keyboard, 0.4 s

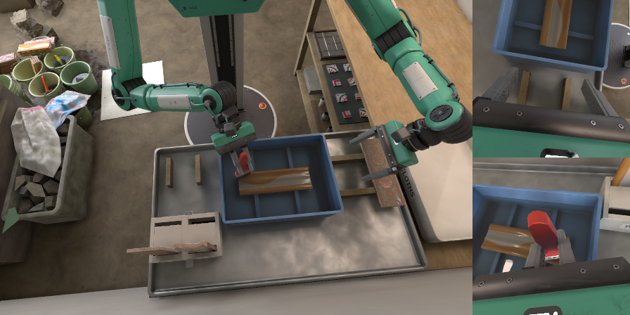R 7 651 247, 31 67 -67, -91 1 -41, 19. L 327 635 265, -56 83 -5, -8 0 100, 100. Base. Camera 1570, -3 92 40, 100 3 0

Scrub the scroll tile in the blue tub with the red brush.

R> a26 r62 s1 i8 e6 l5 x19
